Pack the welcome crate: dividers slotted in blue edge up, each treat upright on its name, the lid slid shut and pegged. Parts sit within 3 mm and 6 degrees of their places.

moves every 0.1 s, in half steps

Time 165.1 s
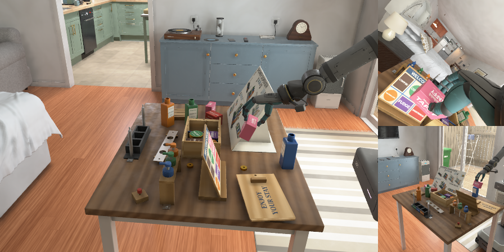C526 R548608474467594508409466522031t513516605i517559606m504560605e651529456

R518496523 B507472545
R526488542499502503500 B506477536
R516494535 B504482529
R509496529 B503487522
B502491515
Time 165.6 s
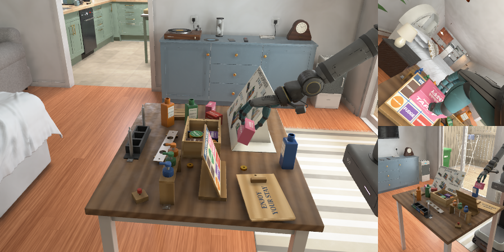C526 R546608470466594504407466512031t513516605i517559606m504560605e651529464

R510494530500500500500 B502495508
R509494529 B501496502
B501490500
B501480500
B503468500
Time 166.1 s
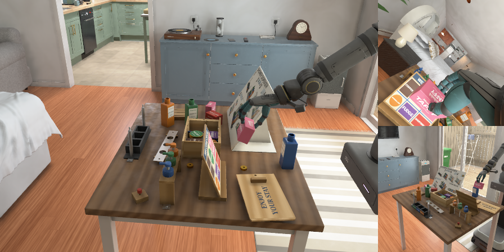C526 R546607473466594504407466510031t513516605i517559606m504560605e651529469

R506496533 B504459500
R508494531500500502500 B505450500
R507494529 B505443501
B505436501
B506432501
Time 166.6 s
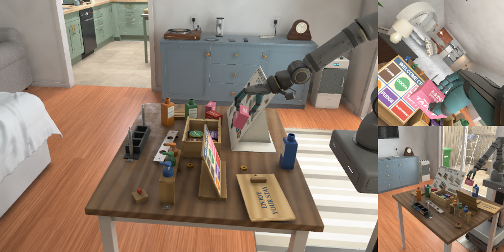C526 R546607500465594505407465510031t513516605i517559606m504560605e651529495

B506429501
B506428501
B506428500
B506430500
B506434501
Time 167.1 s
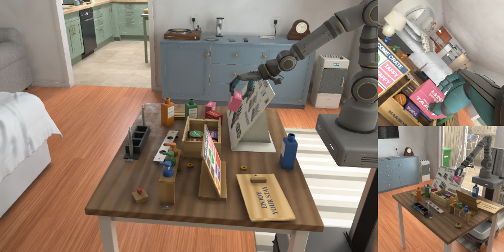C526 R545607538465594504407465511031t513516605i517559606m504560605e651529531

B506437502
R506502482502498500500 B505443500
R497506478 B504455500
R494508483498498499500 B503465500
R492508483498498499500 B502476500
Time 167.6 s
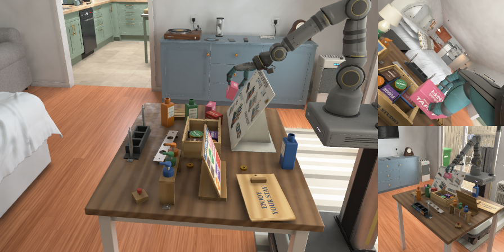C526 R546607566465594504407465509031t513516605i517559606m504560605e651529557

R494506483 B501486500
hold
R498502492
hold
Rt501508498i501496499m500498499
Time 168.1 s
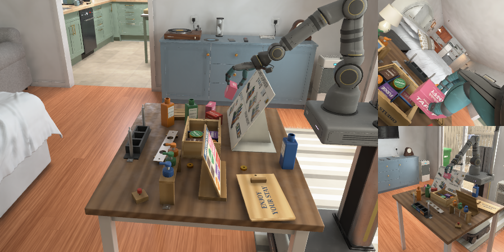C526 R545607567466594503406466509031t513516605i517559606m504560605e650529561

hold
hold
hold
R475502500500500502500
R448502498
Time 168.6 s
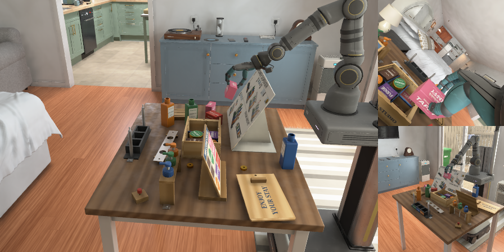C526 R545607567466594503407466509031t513516604i519560605m504560605e649529561

R409502497498500499500
R382504497498498490500
R370506498496498476500
R372510498497498462500
R390530497499498455500
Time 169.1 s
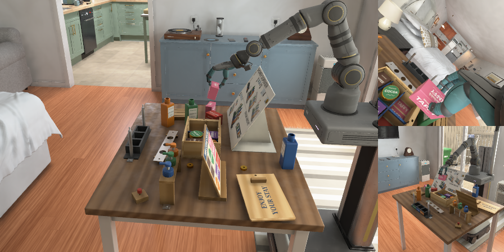C526 R523608566476597500403476509031t513516604i519560605m504560605e630536560

R415556496499498455500
R444586499500500465500
R465604500499500478500
R484608502499500488500
R492602500
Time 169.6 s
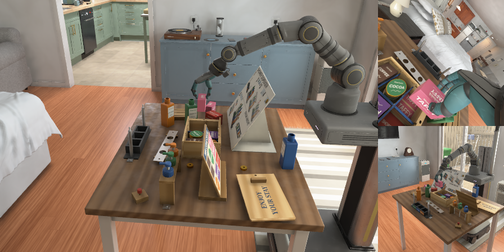C526 R511624566499600500400499508031t513516604i519560605m504560605e611551556

R499586502
R500570502
R500544502
hold
hold
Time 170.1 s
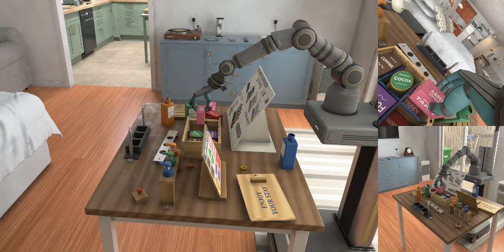C526 R511637566500600500400500508031t513516604i519560605m504560605e607556557

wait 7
R500502502
R500504502
R500506502
Rt502508499i499495499m500497500
hold
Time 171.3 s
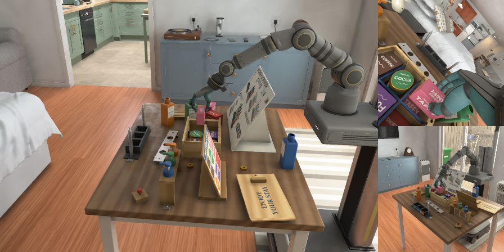C526 R511637566500600500400500508031t514516604i518560605m503560606e606556557

hold
hold
R501504498
R501508496
R501516496
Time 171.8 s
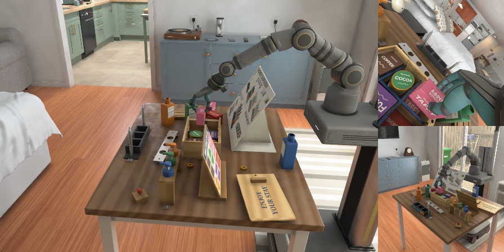C526 R511638565500600500400500508031t514516604i518560605m503560606e606556557

R501524498
R500528500t499508499
R500530502
R499526504
R499524504
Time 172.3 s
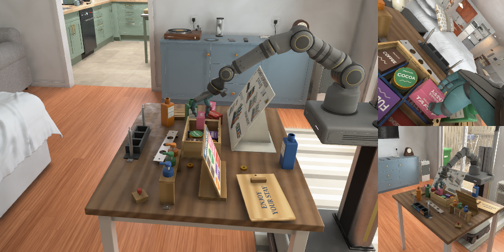C526 R511643565500600500400500508031t513516604i518560605m503560606e605559557

R499522504
R499524504
R500524502
R500524502
R502530500
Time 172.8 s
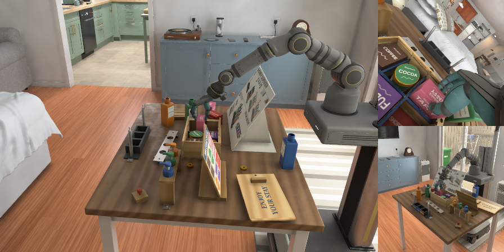C526 R511647566500600499400500508031t513516604i518560605m503560606e604561558

R502540501
R502546500
R500546500
R500540500
R500532502499502502500
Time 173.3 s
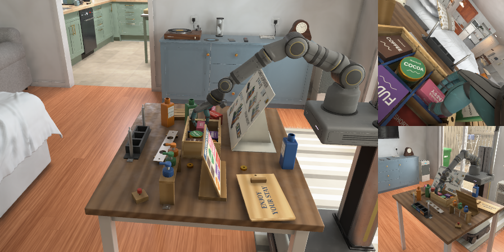C526 R511656566500600500400500508031t513516604i518560605m503560606e601565559

hold
hold
R502510500500500500500
R500510500
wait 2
R500494502
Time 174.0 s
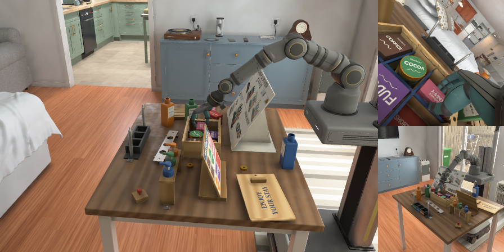C526 R511656566499600499400500509031t513516604i518560605m503560606e601566559

R500478502
R500462502
R500452500
R502450500
R500450500
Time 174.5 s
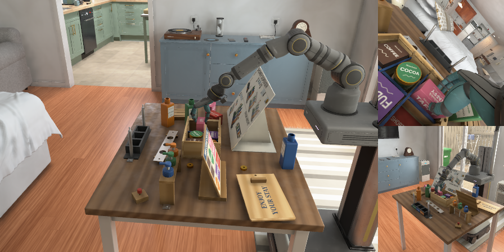C526 R511649566499600499400499509031t513516604i518560605m503560606e603562559

R500450502
R500452502
R500452502
R500458500
R500470500
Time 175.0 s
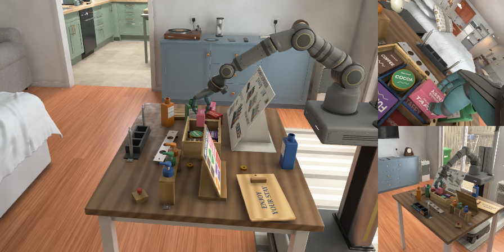C526 R511639566499600499400499509031t513516604i518560605m503560606e606557558

hold
hold
R500500502
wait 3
R500502498504498499500
R499502496506496499500
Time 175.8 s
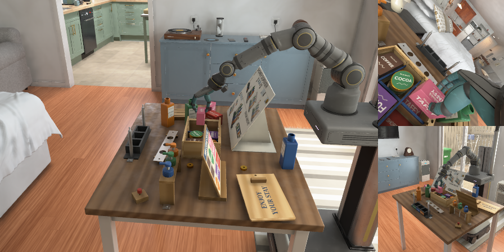C526 R511637566500600500400500508031t513516604i518560605m503560606e607556557

R499510496506496499500
R500520498504498499500
R500528500
R500530502
R501528504
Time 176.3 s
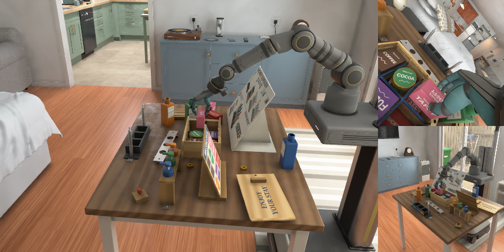C526 R511641565500600502400500507031t513516604i518560605m503560606e605558556

R501524506
R499522504
R499522504m500496498
R499524502
R500524502
